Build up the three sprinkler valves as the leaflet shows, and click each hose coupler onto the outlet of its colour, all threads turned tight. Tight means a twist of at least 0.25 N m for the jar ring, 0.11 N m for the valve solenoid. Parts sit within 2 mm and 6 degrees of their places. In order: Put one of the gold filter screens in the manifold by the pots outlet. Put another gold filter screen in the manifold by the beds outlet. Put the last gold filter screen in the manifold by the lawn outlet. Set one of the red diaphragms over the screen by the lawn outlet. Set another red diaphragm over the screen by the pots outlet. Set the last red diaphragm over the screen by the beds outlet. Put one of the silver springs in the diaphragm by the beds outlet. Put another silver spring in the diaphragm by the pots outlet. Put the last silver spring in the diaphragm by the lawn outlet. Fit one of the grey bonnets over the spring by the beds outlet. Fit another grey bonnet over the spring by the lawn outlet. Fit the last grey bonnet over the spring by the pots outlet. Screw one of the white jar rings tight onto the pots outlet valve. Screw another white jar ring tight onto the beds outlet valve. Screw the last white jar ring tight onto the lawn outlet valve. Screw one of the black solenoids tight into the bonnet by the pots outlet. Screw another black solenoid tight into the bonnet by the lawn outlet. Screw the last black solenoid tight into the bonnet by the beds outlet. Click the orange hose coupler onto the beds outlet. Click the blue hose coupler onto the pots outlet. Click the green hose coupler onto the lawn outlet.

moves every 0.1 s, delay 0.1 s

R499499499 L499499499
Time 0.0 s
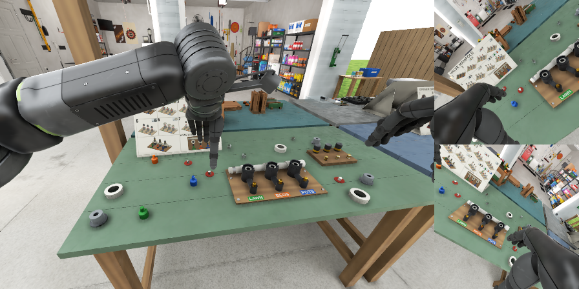C530 R582542312500600500492500600096t515488623i521606624m504606625r487607622l472604602e630541246 L496554337500600500508500400096t515512623i521394624m504394625r487393622l472396602e423525290 E495522

Lm500502500
Li498500500m500519499r500511501l500502501
Li496500500m500544485r500542494l502524507
Li495500500m502555462r502563467l506554496
Lm502541456r503551448l507561468
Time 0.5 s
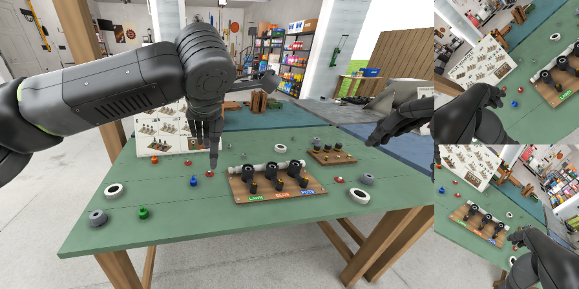C530 R582542312500600500492500600096t515488623i521606624m504606625r487607622l472604602e630541246 L496554337500600500508500400086t515512623i518395624m504428617r487423620l473411608e423525290 E495522

Li498500500m502518469l504537454
Ll502511463
Lm500501494l500500484
Lm500500495r500499495l501500495
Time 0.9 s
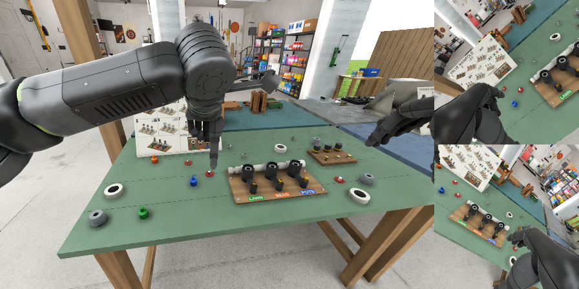C530 R582542312500600500492500600096t515488623i521606624m504606625r487607622l472604602e630541246 L496554337500600500508500400072t515512623i516395624m506457579r490461571l479461563e423525290 E495522

Rm500498500 Ll500500498
Ri498500500m500481499r500489501l500498501
Ri496500500m500456485r500458494l502476507
Ri495500500m502445462r502437467l506446496
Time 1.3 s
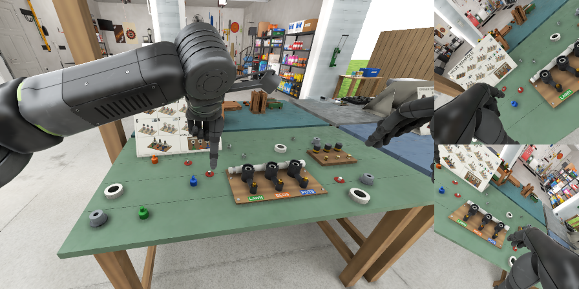C530 R582542312500600500492500600092t515488623i519606624m504584623r487590622l472598605e630541246 L496554337500600500508500400072t515512623i515394624m506456574r490460566l479461560e423525290 E495522

Rm502459456r503449447l507439468
Ri498500500m502482469r502476457l505461455
Rl501488464
Rm500499494l500500486
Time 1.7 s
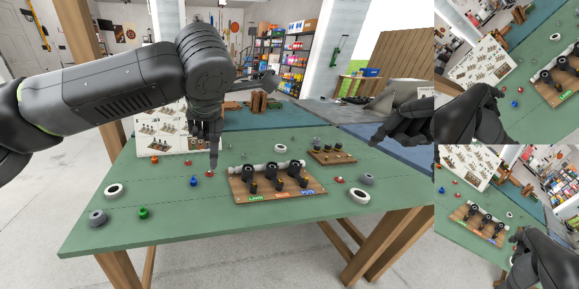C530 R582542312500600500492500600072t515488623i516605624m506544579r490539571l479538566e630541246 L496554337500600500508500400072t515512623i515394624m506456574r490460566l479461560e423525290 E495522

Ri500499500m500500495r500501495l500501494
R501503502500501500500t500506501i500494501 Lt500494501i500505501
R504510507500502500500t500511501i500489501 Lt500489501i500511501
R508521515500504500500t500512501i500485501 Lt500488501i500511501
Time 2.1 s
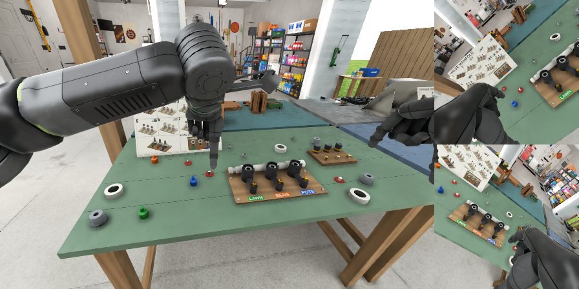C530 R583544314500600500494500600063t515494624i516599625m506544574r490540567l478539560e631542246 L496554337500600500508500400063t515506624i516401625m506456574r490460566l479461560e423525290 E495522

R512531522500506500500t500513500i500486500 Lt500487500i500512500
R515538527500508500500t500513500i500487500 Lt500487500i500513500
R517541530501510499500t500513500i500487500 Lt500487500i500513500
R517542532501511499500t500513500i500488500 Lt500487500i500513500
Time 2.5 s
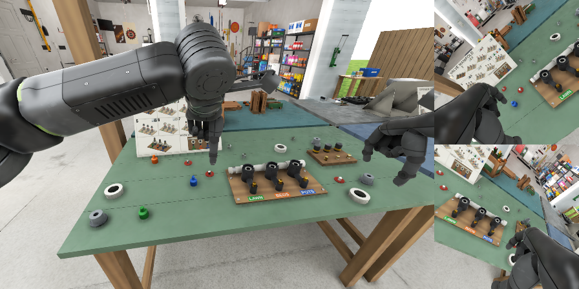C530 R588557323500600499502501600041t515508624i516583625m506544574r490540567l478539560e631546246 L496554337500600500508500400042t515492624i516415625m506456574r490460566l479461560e423525290 E495522

R517543532501512500500t500511500i500488500 Lt500488500i500512500
R517543532501512500500t500510500i500490500 Lt500490500i500512500
R518543532501511500500t500509500i500496500 Lt500492500i500510500
R517542531501510500500t500501500i499500500e496500511 Lt500492500i500504500
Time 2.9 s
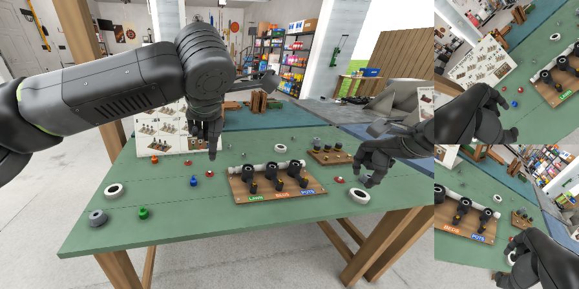C530 R597578338500600500521500598019t515522624i516569625m506544574r490540567l478539560e631550249 L496553337500600500508500400019t515478624i516431625m506457574r490460566l479461560e423525290 E495522

R516539528501509500500t501511498i501486497m500500499r500500498l501501498e496498512 Lt500497500i499503500
R512532522501507499500t500501500i500498500m500500501r500500499l501500499 Lt500497500
R507525514501505499500t501510498i501491498m500500499 Lt500490497i501513497m500500499r500500498l500500499
R503515507t502525491i503479491m500500497r500501498l500500498 Lt500499500i500501500m500500501r500500499l501500500
